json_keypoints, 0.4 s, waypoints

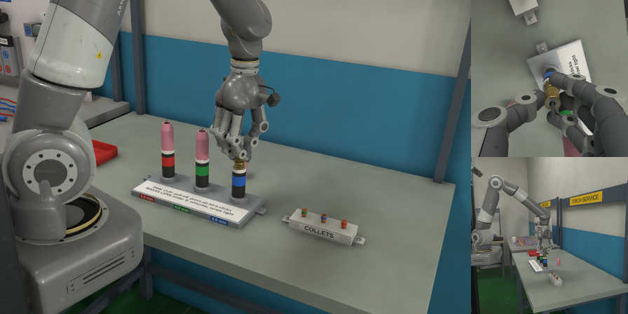R 516 14 150, 0 0 -100, -98 19 0, 16, tips 0 -17 176, 30 8 176, 0 22 179, -30 8 175. Camera -243 -601 570, 70 58 -41, 65 -76 3
{"arm": {"points": [515.8, 14.0, 269.8, 533.1, 10.5, 149.8, 498.1, 17.2, 149.8], "thumb": [0.0, -16.6, 175.8], "index": [30.3, 7.8, 175.5], "middle": [0.0, 22.3, 179.0], "ring": [-30.3, 7.6, 175.3]}}

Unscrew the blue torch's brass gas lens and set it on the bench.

{"arm": {"points": [513.0, 13.8, 268.9, 532.6, 9.7, 148.9, 493.2, 17.7, 148.9], "thumb": [0.0, -19.8, 175.9], "index": [30.3, 10.1, 175.8], "middle": [0.0, 25.0, 179.4], "ring": [-30.3, 10.6, 175.2]}}
